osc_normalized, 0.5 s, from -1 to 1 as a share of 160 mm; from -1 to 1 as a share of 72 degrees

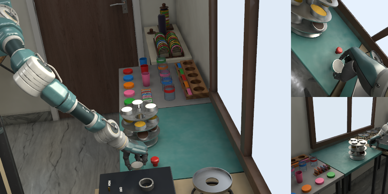R 428 -469 845, 0 1 -100, 100 8 0, 29, tips 15 15 124, 15 74 125, 7 45 62, -10 43 56, -22 41 51. Base. Camera 125 -1631 1745, 26 85 -46, 94 -34 -9

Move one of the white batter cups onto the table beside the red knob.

[0.001, 0.003, -0.070, 0.019, 0.001, -0.002, 0.71, 0.000, 0.000, 0.000, 0.000, 0.000, 0.000, 0.000, 0.000, 0.000, 0.000, 0.000, 0.000, 0.000, 0.000, 0.000, 0.000, 0.000, 0.000]
